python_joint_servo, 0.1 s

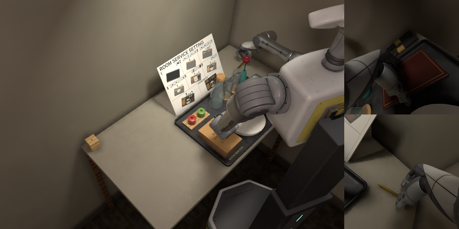R joints 41 16 -19 50 41 -50 -22, 781 -218 47, 0 0 -100, 85 52 0, 12, tips 16 31 122, 18 70 123, 7 47 80, -11 44 72. L joints 23 2 -63 86 18 -55 4, 457 -176 20, 1 -2 -100, -41 91 -2, 104, tips 9 11 133, 25 -111 135, 7 -111 136, -11 -111 131. Torso joints 914. Base. Camera -421 700 1282, 59 -22 -78, -34 -94 0
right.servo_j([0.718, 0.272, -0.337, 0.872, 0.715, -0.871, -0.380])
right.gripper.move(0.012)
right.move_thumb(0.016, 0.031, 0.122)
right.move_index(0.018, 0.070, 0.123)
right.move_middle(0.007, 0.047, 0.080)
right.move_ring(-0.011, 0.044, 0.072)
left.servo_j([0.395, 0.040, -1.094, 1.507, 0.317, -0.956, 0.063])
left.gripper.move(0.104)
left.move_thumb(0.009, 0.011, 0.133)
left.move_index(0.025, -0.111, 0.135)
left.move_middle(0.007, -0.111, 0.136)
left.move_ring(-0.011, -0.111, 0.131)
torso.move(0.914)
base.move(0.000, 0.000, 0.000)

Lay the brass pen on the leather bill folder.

right.servo_j([0.717, 0.273, -0.339, 0.873, 0.714, -0.869, -0.378])
right.move_thumb(0.017, 0.031, 0.122)
right.move_middle(0.007, 0.047, 0.081)
left.servo_j([0.395, 0.040, -1.094, 1.507, 0.318, -0.956, 0.063])
left.gripper.move(0.092)
left.move_thumb(0.006, -0.018, 0.137)
left.move_index(0.025, -0.095, 0.138)
left.move_middle(0.007, -0.102, 0.136)
left.move_ring(-0.011, -0.104, 0.133)
base.move(0.000, 0.000, 0.001)
